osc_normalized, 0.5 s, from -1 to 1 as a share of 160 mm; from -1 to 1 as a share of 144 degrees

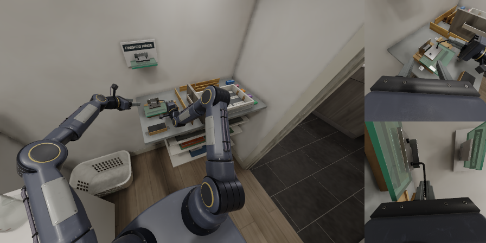R 712 -276 97, 100 -4 -1, 1 -1 100, 4. L 736 -73 152, 39 -74 -55, -88 -47 0, 60. Base. Head -29 48. Camera 43 -39 654, 58 -33 -74, -49 -87 0

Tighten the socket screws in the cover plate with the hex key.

[-0.044, 0.044, -0.001, 0.001, -0.002, -0.062, 1.00, 0.000, 0.000, 0.000, 0.000, 0.000, 0.000, -0.09, 0.000, 0.000, 0.000, 0.000, 0.000]
